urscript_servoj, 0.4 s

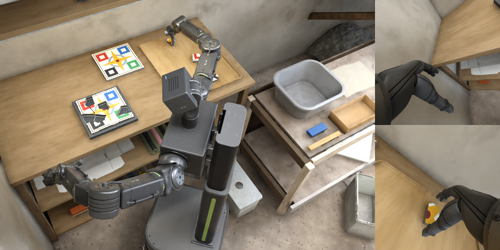R joints 100 96 -110 57 83 -46 21, 348 -789 45, 1 1 -100, 60 -80 -1, 76, tips 13 -5 105, 20 84 106, 5 84 105, -8 33 56, -18 33 49. L joints -33 134 16 116 79 -25 57, 519 268 110, 0 -1 -100, -98 18 0, 79, tips 13 7 104, 20 -85 106, 5 -85 105, -8 -34 55, -18 -33 50. Torso joints 635. Base. Camera -92 844 1492, 10 -59 -80, -97 -25 6
servoj([1.7499, 1.6693, -1.9187, 1.0024, 1.4441, -0.8007, 0.3590]) # right
rq_move(15) # right
set_thumb([0.013, -0.005, 0.105]) # right
set_index([0.020, 0.084, 0.106]) # right
set_middle([0.005, 0.084, 0.105]) # right
set_ring([-0.008, 0.033, 0.056]) # right
set_little([-0.018, 0.033, 0.049]) # right
servoj([-0.5679, 2.3370, 0.2735, 2.0301, 1.3758, -0.4422, 0.9929]) # left
rq_move(5) # left
set_thumb([0.013, 0.007, 0.104]) # left
set_index([0.020, -0.085, 0.106]) # left
set_middle([0.005, -0.085, 0.105]) # left
set_ring([-0.008, -0.034, 0.055]) # left
set_little([-0.018, -0.033, 0.050]) # left
set_torso([0.635])
set_base([0.000, 0.000, 0.0000])

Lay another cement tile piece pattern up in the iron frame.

servoj([1.7332, 1.6421, -1.9325, 0.9549, 1.4435, -0.7837, 0.3943]) # right
rq_move(13) # right
set_ring([-0.008, 0.034, 0.055]) # right
servoj([-0.5672, 2.3369, 0.2731, 2.0304, 1.3770, -0.4424, 0.9918]) # left
set_index([0.020, -0.084, 0.106]) # left
set_ring([-0.008, -0.034, 0.056]) # left
set_little([-0.018, -0.033, 0.049]) # left
set_base([0.000, 0.000, -0.0001])
